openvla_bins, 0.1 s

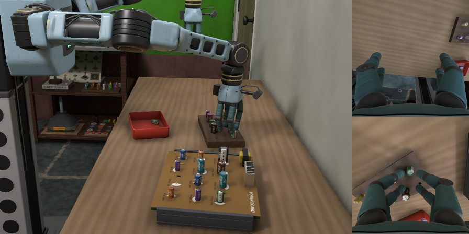R 157 27 1159, -2 94 35, -44 31 -85, 22, tips 19 -19 131, 19 19 131, -19 19 131, -19 -19 131. L 60 -277 1471, -2 94 35, 8 35 -93, 112, tips 19 66 131, 19 -66 131, -19 -66 131, -19 66 131. Base. Camera 480, 2 -94 -35

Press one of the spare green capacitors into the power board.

128 129 128 128 128 128 50 128 128 128 128 128 128 128 128 128 128 128 128 128 128 128 128 128 128 255 128 128 128 128 128 128 128 128 128 128 128 128 128 128 128
